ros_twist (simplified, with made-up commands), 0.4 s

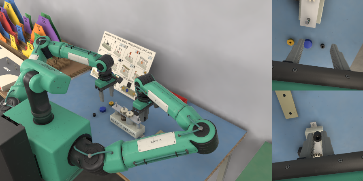R 437 -230 1016, 0 0 -100, -99 16 0, 17. L 473 28 1012, -1 1 -100, -99 17 1, 57. Base. Camera -426 -755 1924, 67 44 -59, 55 -83 0

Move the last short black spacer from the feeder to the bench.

right_twist: {linear: {x: -0.098, y: -0.165, z: -0.112}, angular: {x: 0.00, y: 0.00, z: 0.00}}
right_gripper: {position: 0.012}
left_twist: {linear: {x: 0.025, y: -0.211, z: -0.014}, angular: {x: 0.00, y: 0.00, z: 0.00}}
left_gripper: {position: 0.057}
cmd_vel: {linear: {x: 0.000, y: 0.000}, angular: {z: 0.000}}
